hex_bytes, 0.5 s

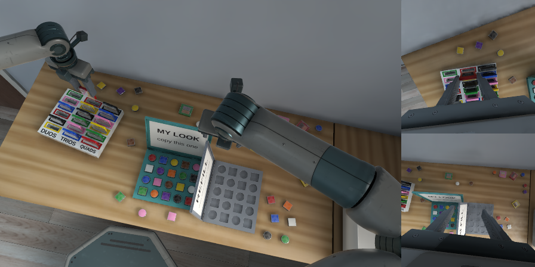R 112 681 263, 6 97 22, 96 0 -28, 84. L -348 856 502, 1 100 1, 93 0 -38, 51. Camera 978, 7 93 37, 100 -7 0

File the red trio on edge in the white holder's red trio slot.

85179D8838008008005807FF7FC8B08037FB7E4A34
